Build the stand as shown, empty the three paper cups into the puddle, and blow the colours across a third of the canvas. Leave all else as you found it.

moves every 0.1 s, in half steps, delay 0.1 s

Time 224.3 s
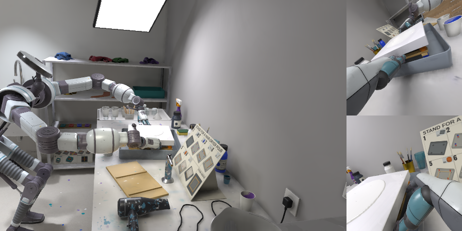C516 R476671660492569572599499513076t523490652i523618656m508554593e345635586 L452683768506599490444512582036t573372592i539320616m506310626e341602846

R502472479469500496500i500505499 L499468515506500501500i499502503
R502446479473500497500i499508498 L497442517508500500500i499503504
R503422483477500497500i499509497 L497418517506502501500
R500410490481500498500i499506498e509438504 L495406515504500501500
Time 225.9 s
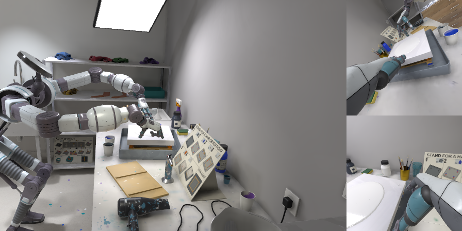C516 R476650653494587549599499512084t521487652i522627654m508554593e347618586 L451660773505600496444506583035t573372592i538323619m506310626e337589847

hold
Rm500500501
Ri502502500m500501511
Ri505502500m498515539
Ri507502500m497541555
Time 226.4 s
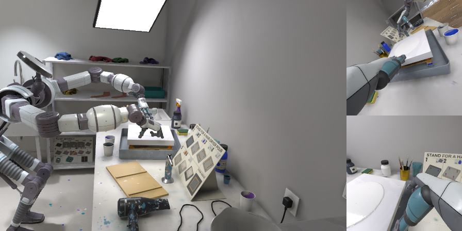C516 R476650653494587549599499513084t521487652i522628653m508554595e346618586 L451660773505600496444506583035t573372592i538323619m506310626e337589847

Ri506501500m498565547
Rm499560524
Rm500538506
Rm500517500
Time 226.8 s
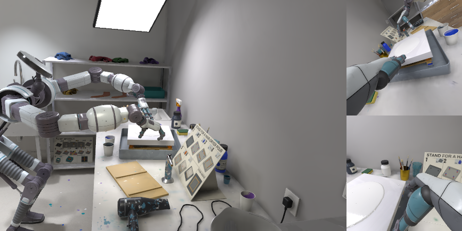C516 R476650653494587549599499513116t521487652i530627655m506619655e346618586 L451659773505600496444506583035t573372592i538323619m506310626e337589847

hold
hold
R500500502e503524504
Re506542507
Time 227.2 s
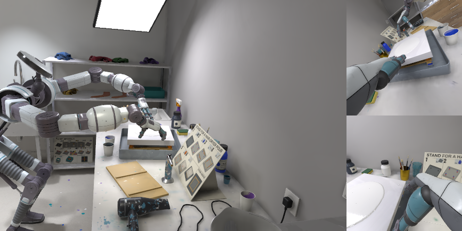C516 R476650653494587549599499513119t521487652i530626655m506630654e346618586 L451659773505600496444506583035t573372592i538323619m506310626e337589847

Re506546509
Re506544511
R500500500e507544513
R500500500e507544515
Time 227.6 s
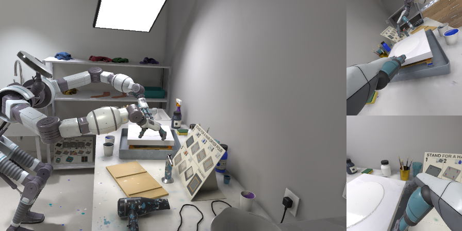C516 R476650653494587549599499512119t521487652i530626655m506630654e348627587 L451659773505600496444506583035t573372592i538323619m506310626e337589847

Re508544517
Re508544519
Re508544521
Re509542523
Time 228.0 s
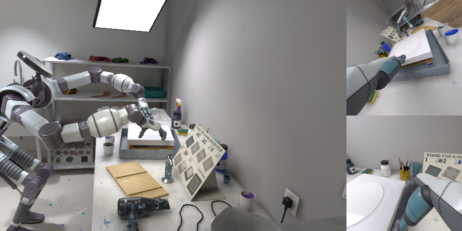C516 R476650653494587549599499513119t521487652i530626655m506630654e349639592 L451660773505600496444506583035t573372592i538323619m506310626e337589847

Re510542527
R500500500e510542529
Re510536527
hold
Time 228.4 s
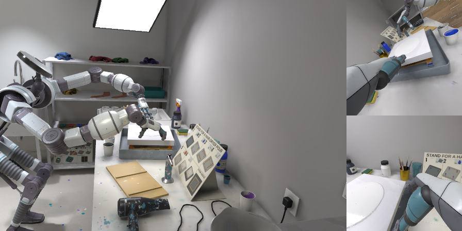C516 R476650653494587549599499512119t521487652i530626655m506630654e351648597 L451659773505600496444506583035t573372592i538323619m506310626e337589847

hold
hold
hold
hold
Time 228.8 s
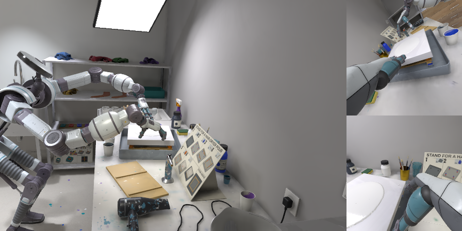C516 R476650653494587549599499513119t521487652i530626655m506630654e352648598 L451659773505600496444506583035t573372592i538323619m506310626e337589847

R489490498504502499500t500502501i500499500m500497500
R473482496508504498500t500505501i500496500m500494500
R438486488518510498500t500508501i500494499m500491500
R409498486528516496500t500511501i500495499m500489500
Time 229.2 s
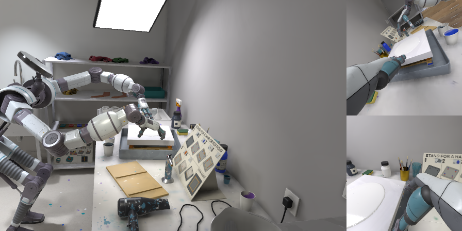C516 R472648653496585552599498510113t521489653i529620656m506626654e346652592 L451660773505600496444506583035t573372592i538323619m506310626e337589847

R392504482534518497500t500511500m500489500
R390504484534518497500i500495499m500489500
R397504487532516497500t500505498i500493499m500495500
R402506490530516498500i500491499m500495500e383518428 L500500502
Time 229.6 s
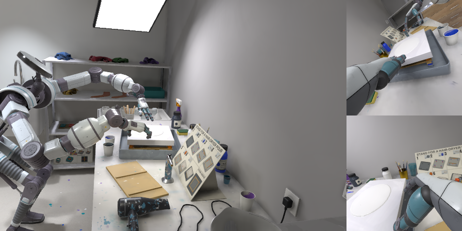C516 R451648650508571570600494495091t522502653i529614655m506612654e321663574 L451659773505600496444506583035t573372592i538323619m506310626e337589847

R410506490528514498500t500506500i500497500m500495500e385490428
R416504491526512499500t500503500i500499500m500499500e390476435
R422504490526512499500t500507500i500497500m500499500e399474446
R433506492522510499500t500503500i500498500m500499500e411472455
